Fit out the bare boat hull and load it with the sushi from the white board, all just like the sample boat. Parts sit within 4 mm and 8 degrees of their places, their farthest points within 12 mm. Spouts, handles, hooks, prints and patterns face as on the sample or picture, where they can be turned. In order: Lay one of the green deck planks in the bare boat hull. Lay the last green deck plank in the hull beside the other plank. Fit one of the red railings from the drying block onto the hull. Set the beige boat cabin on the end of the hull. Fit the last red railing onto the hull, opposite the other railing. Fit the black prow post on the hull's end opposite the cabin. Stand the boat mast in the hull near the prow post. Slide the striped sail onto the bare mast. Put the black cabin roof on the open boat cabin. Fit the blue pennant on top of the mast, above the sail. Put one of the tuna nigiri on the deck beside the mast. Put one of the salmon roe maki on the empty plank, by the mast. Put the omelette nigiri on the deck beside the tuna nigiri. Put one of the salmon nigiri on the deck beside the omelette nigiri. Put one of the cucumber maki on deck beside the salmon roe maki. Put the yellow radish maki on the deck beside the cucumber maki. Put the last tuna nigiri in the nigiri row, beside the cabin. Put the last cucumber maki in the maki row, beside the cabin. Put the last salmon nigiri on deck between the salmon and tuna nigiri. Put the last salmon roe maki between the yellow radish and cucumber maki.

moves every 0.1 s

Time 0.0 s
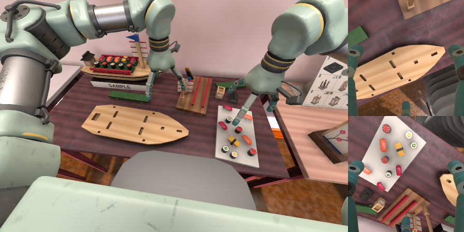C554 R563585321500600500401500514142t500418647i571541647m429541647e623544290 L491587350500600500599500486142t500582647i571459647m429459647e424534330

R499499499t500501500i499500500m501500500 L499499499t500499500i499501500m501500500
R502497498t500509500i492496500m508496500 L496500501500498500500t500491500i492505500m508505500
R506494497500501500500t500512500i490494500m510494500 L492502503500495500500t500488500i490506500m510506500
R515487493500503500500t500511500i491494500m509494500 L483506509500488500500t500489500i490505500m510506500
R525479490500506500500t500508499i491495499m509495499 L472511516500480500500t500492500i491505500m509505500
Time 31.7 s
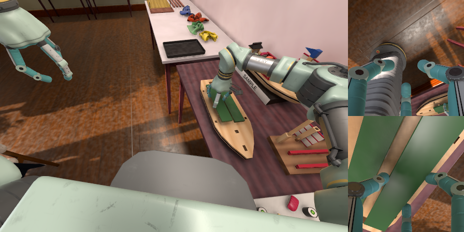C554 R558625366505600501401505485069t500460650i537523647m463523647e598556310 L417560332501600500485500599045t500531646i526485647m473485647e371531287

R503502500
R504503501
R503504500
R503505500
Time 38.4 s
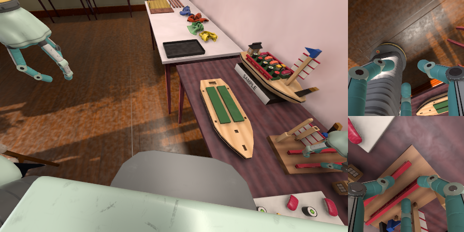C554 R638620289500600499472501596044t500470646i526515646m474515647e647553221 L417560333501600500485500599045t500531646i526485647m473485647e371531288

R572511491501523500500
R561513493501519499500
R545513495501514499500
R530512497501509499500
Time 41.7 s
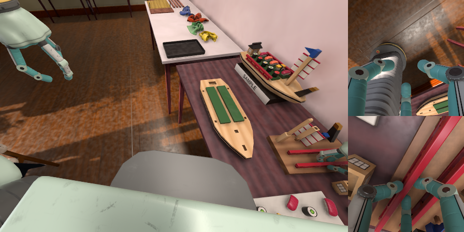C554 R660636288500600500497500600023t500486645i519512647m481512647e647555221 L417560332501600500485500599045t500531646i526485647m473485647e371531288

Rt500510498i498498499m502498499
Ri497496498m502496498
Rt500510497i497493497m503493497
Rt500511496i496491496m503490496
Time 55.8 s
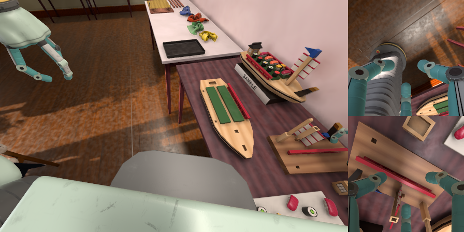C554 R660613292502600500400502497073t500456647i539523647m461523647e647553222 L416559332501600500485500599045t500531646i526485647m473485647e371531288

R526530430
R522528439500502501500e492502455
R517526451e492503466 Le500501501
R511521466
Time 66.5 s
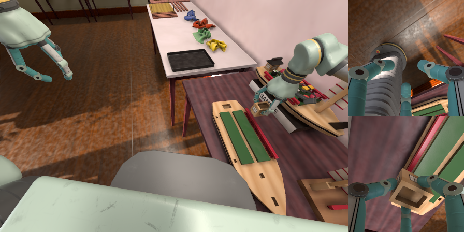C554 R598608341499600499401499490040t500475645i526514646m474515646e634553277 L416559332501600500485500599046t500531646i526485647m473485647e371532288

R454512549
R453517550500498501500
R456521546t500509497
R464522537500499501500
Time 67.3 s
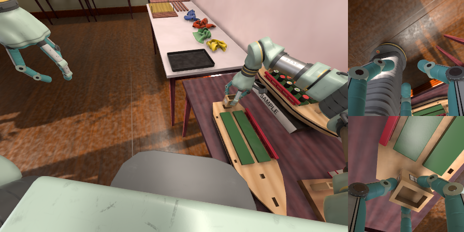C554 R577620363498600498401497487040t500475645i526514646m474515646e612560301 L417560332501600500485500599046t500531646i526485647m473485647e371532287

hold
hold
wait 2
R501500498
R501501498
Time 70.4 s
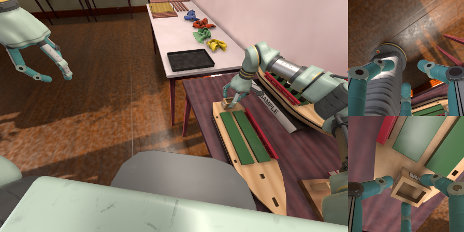C554 R577622363498600498401498487057t500465645i533519646m467519646e611561301 L417560332501600500485500599046t500531646i526485647m473485647e371532287

R514459489500496500500t500495501m498501500
R525463481500491500500
R541472470500486500500m501500500
R554481460500482500500
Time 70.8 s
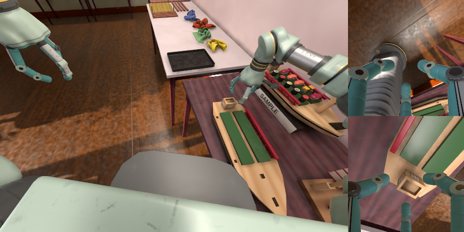C554 R584610359498600498402498479064t500461646i535520646m465520646e618554296 L417560332501600500485501599046t500531646i526485647m473485647e371532287

R563487453500479500500t500499500
R565490449500477500500
R564491447500477500500
R563492446500477500500
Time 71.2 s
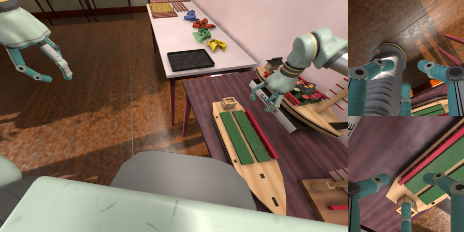C554 R604607343499600498410498456064t500460646i535520646m466520646e633550279 L416559332501600500485500599046t500531646i526485647m473485647e371532288

R561492444500477500500
R560492443500476500500
R558492440500476500500
R556492438500476500500
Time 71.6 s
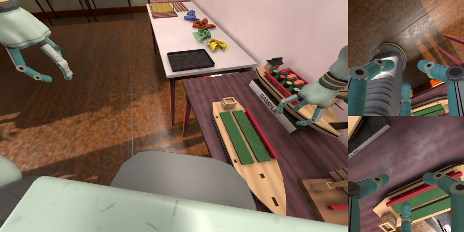C554 R624605325499600499425498434064t500460646i535520646m466520646e643548257 L416560332501600500485500599046t500531646i526485647m473485647e371532288

R553492436500476500500
R551492435500476499500
R548492433500476499500
R546492432500476499500
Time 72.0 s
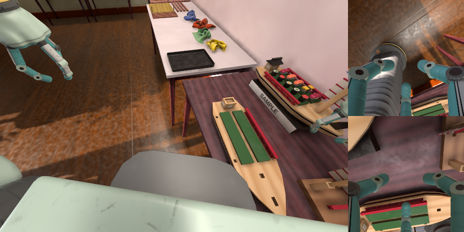C554 R641602304500600499446499416064t500460646i535520646m466520646e647550235 L416559332501600500485500599046t500531646i526485647m473485647e371532288

R543492430500476500500
R541493428500476500500
R539498427500476500500
R537506427500476500500
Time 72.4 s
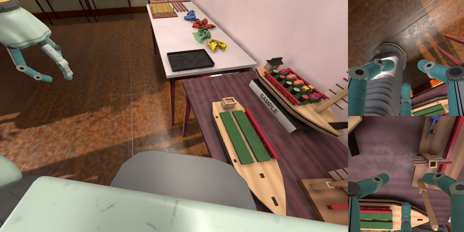C554 R655600281500600500470500405064t500460646i535520646m466520646e646554213 L417559332501600500485500599046t500531646i526485647m473485647e371532288

R535516428500477500500e484513442
R533525431500478500500e482513446
R527537440500481500500e483513456
R521546451500485500500e485514466
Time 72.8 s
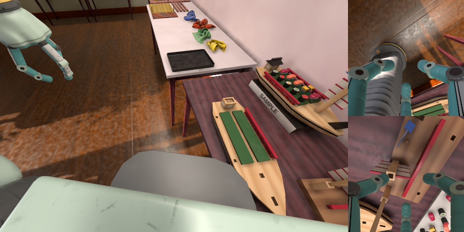C554 R667608259499600500494500400064t500460646i535520646m466520646e640559195 L417560333501600500485500599046t500531646i526485647m473485647e371532289

R513550468500490500500e489514478
R507547483e493517489
R502536493
R500524498 L499499499
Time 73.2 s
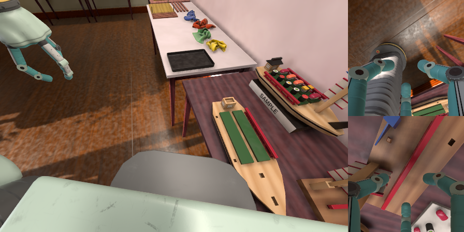C554 R670622251499600500503500400064t500460646i535520646m466520646e637563189 L417559333501600500485500599046t500531646i526485647m473485647e371531289

R499512499
R499505499
hold
hold
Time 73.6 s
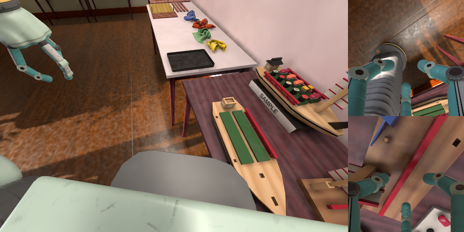C554 R670627251499600500503500400064t500460646i535520646m466520646e637565189 L417560333501600500485500599046t500531646i526485647m473485647e371532289

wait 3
R499498500
hold
hold
R499503500t500508500i493496500m504497500
R500509500t500510500i491495500
R500515500500500499500t500504500i496498500
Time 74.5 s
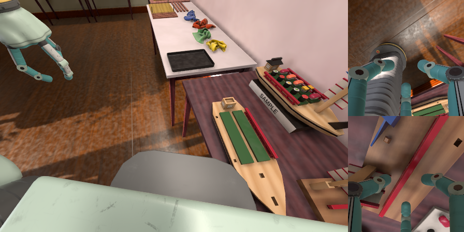C554 R670628251499600500503500400058t500464646i532518646m467519646e637565189 L417560333501600500485500599046t500531646i526485647m473485647e371532289

R500518500t500504500i496498500m504498500
R500518500500499499500m504498500
R500515500t500500501i500501500m501500500
R500510500t500504499i494497499m506497499
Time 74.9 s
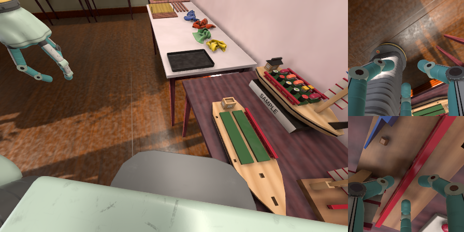C554 R670634251500600499504499400047t500469646i527516646m472516646e637566190 L417560333501600500485500599046t500531646i526485647m473485647e371532289

Rt500501500i499499500m502499500
Rt500505499i495497499m505497499
Rt500499501i501501501m499500501
hold
Ri502501501
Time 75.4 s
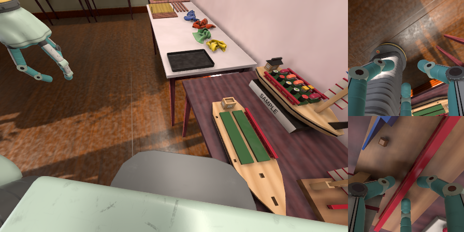C554 R671636252500600500504500400043t500470647i525515647m474515647e637566190 L417560333501600500485500599046t500531646i526485647m473485647e371532289

Rt500506502i495497501m506497501
Rt500511499m506497500
Rt500512498i494496500m507496500
Rt500514496i496497499
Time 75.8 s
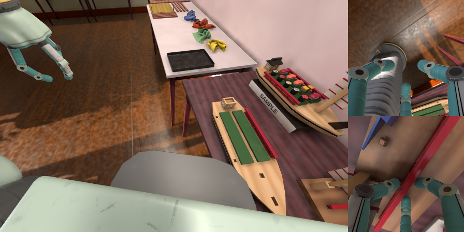C554 R670636252500600500504500400030t500480647i521512647m479512647e637567190 L417560333501600500485500599046t500531646i526485647m473485647e371532289

Rt500513496
Rt500512496
Rt500511497i498498500m502498499
Rt500511497i497496499m503496498
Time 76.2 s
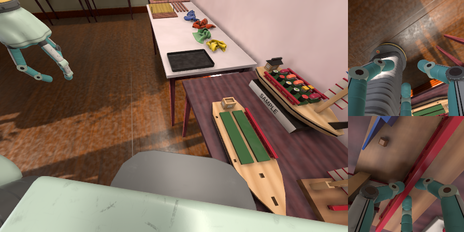C554 R671636252500600500504500400023t500489645i519514647m481514648e637567190 L417560333501600500485500599046t500531646i526485647m473485647e371532289

Ri496493498m504493497
Rt500512495i495489497m504490496
Ri494487496m504488496
Ri494487495m505487495
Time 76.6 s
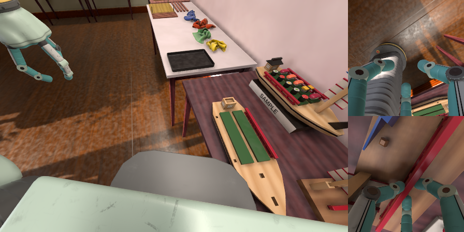C554 R671636252500600500504500400021t500489646i519512647m481512647e637566190 L417560333501600500485500599046t500531646i526485647m473485647e371532289

hold
hold
R499494499
R499488498
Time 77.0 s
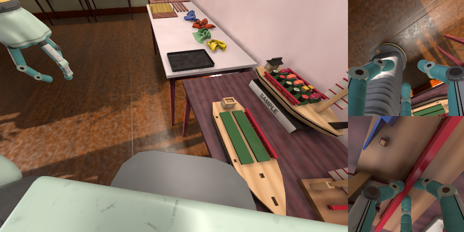C554 R670635252500600500504500400021t500488647i518512647m481512647e637566190 L417560333501600500485500599046t500531646i526485647m473485647e371532289

R499481499e500498499
R499475499
R500464499
R499452499500499500500
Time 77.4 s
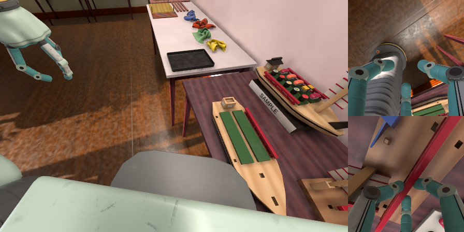C554 R670627251500600500504500400021t500488647i518511647m482511646e637565189 L417559333501600500485500599046t500531646i526485647m473485647e371531289

R494438502500495500500e503481502
R485429507500491500500
R473426515500487500500
R463429521500484500500
